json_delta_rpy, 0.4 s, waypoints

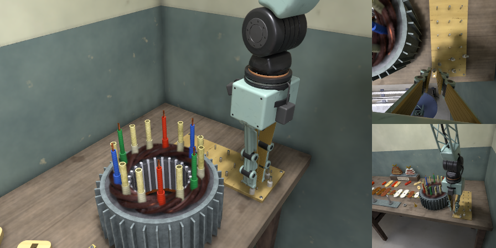R 697 -222 69, 0 0 -100, -18 -98 0, 19. Camera 467 335 565, 52 -67 -52, -79 -61 -1

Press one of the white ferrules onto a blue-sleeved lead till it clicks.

{"arm": {"position": {"x": -0.2, "y": 0.0, "z": -18.7}}}
